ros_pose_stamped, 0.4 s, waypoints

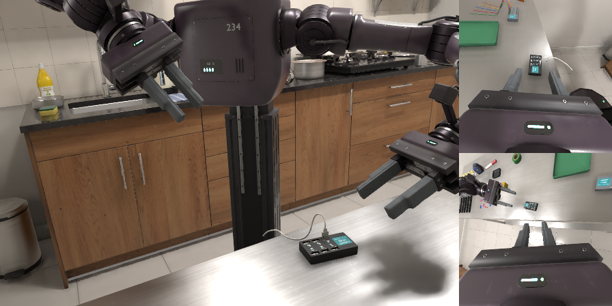R 565 99 1080, 8 69 -72, 77 -50 -39, 25. L 509 370 933, 48 -72 -50, -83 -56 0, 56. Camera 1016 328 1177, -89 -33 -32, -33 94 -6
right_pose: {position: {x: 0.5646, y: 0.0991, z: 1.0800}, orientation: {x: -0.846, y: -0.383, z: -0.191, w: 0.319}}
right_gripper: {position: 0.0249}
left_pose: {position: {x: 0.5091, y: 0.3695, z: 0.9331}, orientation: {x: 0.764, y: -0.407, z: 0.441, w: 0.236}}
left_gripper: {position: 0.0561}

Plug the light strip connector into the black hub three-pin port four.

right_pose: {position: {x: 0.5646, y: 0.0990, z: 1.0799}, orientation: {x: -0.845, y: -0.383, z: -0.191, w: 0.319}}
left_pose: {position: {x: 0.5025, y: 0.3784, z: 0.9588}, orientation: {x: 0.765, y: -0.408, z: 0.439, w: 0.237}}
